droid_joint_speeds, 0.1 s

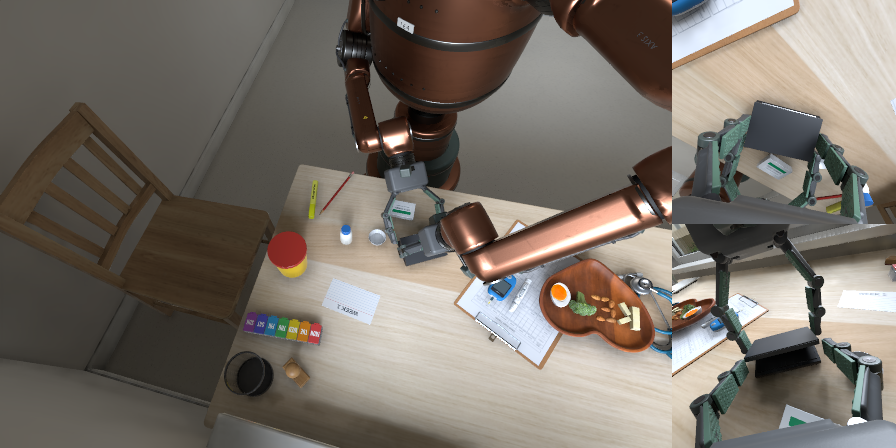R joints 21 -4 -59 81 -154 37 -14, 321 368 30, 24 81 -53, 96 -28 0, 121. L joints 38 92 -81 103 -73 44 80, 332 407 39, -8 -28 -95, 96 -28 0, 109. Torso joints 453. Camera 684 623 850, -21 -42 -88, -86 51 -4

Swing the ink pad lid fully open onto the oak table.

[0.01, -0.01, -0.01, -0.06, 0.02, -0.05, -0.02, 0.12, -0.31, -0.07, 0.16, -0.43, 0.96, 0.33, -0.95, 0.29, 0.000]
